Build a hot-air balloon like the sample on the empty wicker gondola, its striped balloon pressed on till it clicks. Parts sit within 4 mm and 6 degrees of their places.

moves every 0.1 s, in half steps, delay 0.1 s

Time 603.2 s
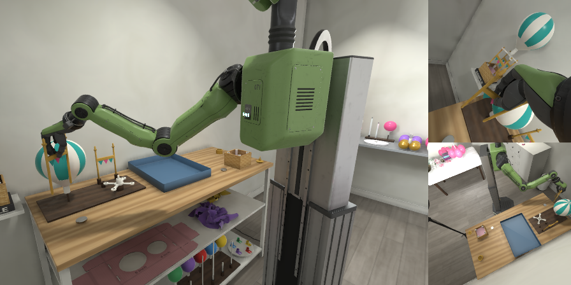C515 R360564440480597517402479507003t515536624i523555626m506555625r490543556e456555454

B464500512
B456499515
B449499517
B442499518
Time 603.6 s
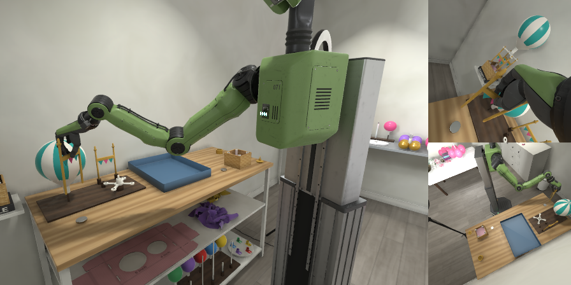C515 R375564440480597516402479503003t515536624i523555626m506555625r490543556e470555458

B437499518
B432499521
R503498499 B429498523
R501498498 B427498523
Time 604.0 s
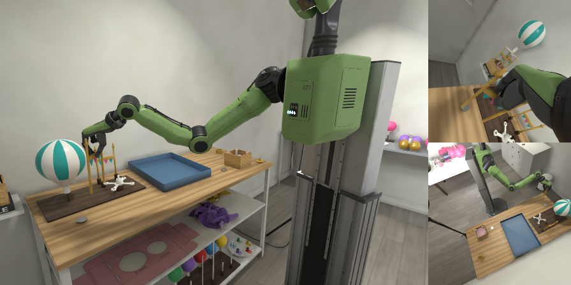C515 R398563442479597515402479497003t515536624i523555626m506555625r490543556e491555466

B427498523
B427499521
B428498522
B431499521
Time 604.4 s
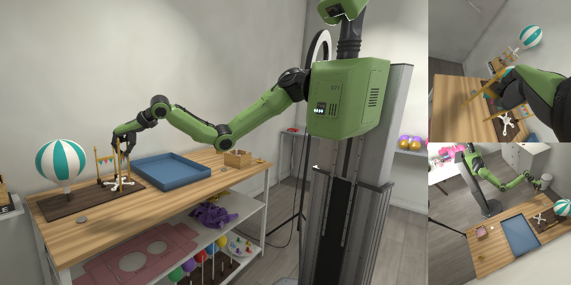C515 R423563446478597513403479491003t515536624i523555626m506555625r490543556e514555475

B435499520
B441499518
R500502500500500500500 B447499518
R498502499 B454499515
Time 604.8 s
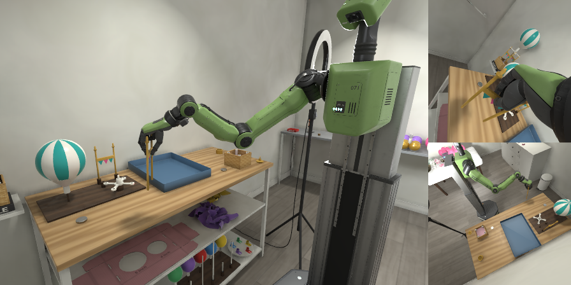C515 R444563450477597512403478485003t515536624i523554626m506555625r490543556e533555484

B462499511
Rm499493497 B471499509
B479500505
B488500502
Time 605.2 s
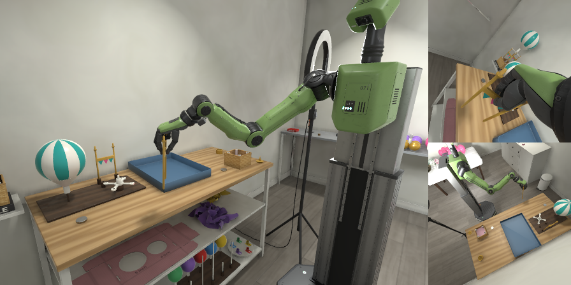C515 R455563453476597511404478483003t515536624i523555626m506555625r490543556e543555490

B496500499
B501500493
B501500483
B500500472
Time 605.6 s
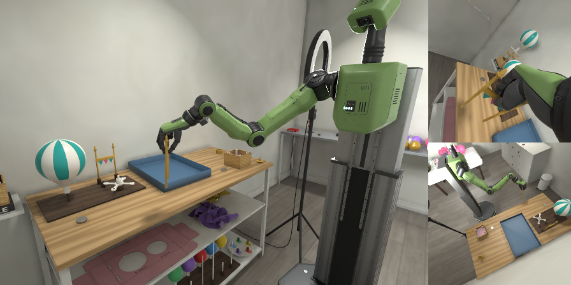C515 R454564457477597512404479485003t515536624i523555626m506555625r490543556e544555493

R501498506 B500500463
B500500454
B500500446
R500502500500500500500 B500500439
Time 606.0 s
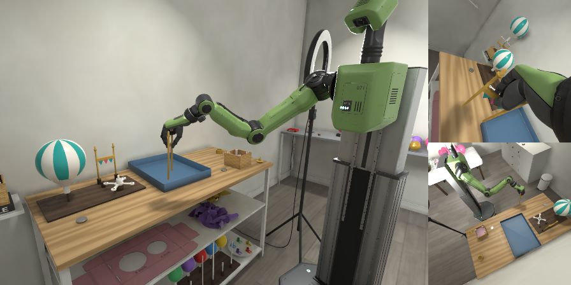C515 R454563482478597515402479497003t515536624i523555626m506555625r490543556e547555506

B500500432
B500500426
B500500422
B500500418
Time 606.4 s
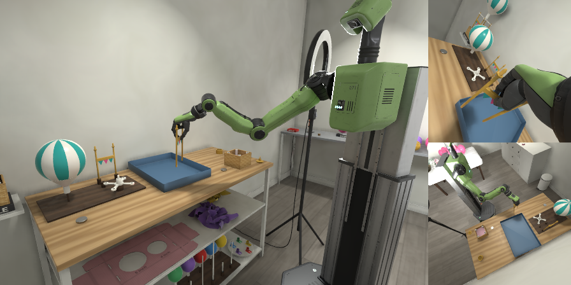C515 R461563522482596519404478517003t515536624i523555626m506555625r490543556e557555527

R500498500 B500500416
B500500414
B500500414
B500500414
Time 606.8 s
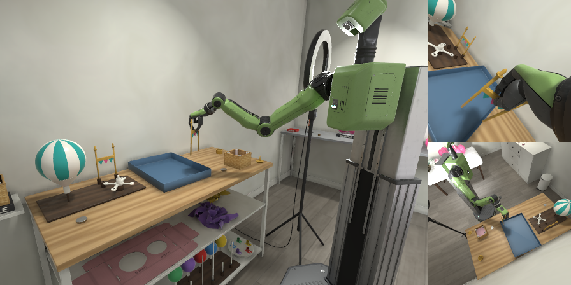C515 R478563567487596523411479540003t515536624i523555626m506555625r490543556e573555548

B500500416
B500500419
B500500424
B500500429
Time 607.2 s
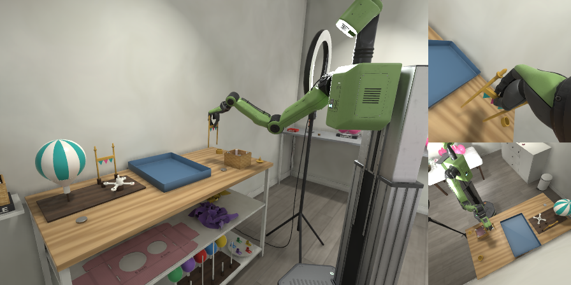C515 R505563604493596525423479559003t515536624i523555626m506555625r490543556e592555564

B500500435
B500499442
R499500497 B500499450
B500499459
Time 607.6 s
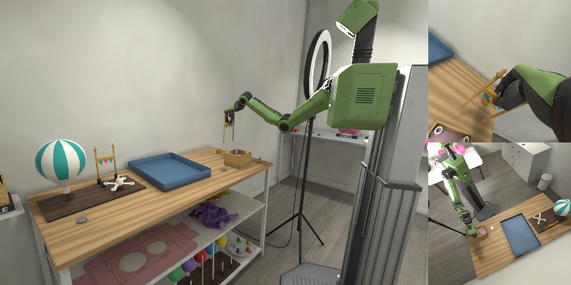C515 R530563627497597526434478572003t515536624i523555626m506555625r490543556e609555572

B499499468
R498498499t501517494m500494498 B499499477
B500499486
R498498499
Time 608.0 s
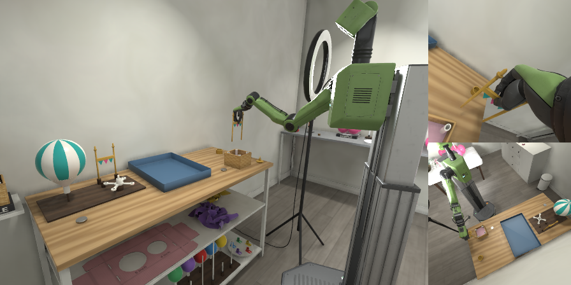C515 R542563635499597526439478576003t515537624i523554626m506555626r490543556e616555575

hold
R498500499
hold
hold
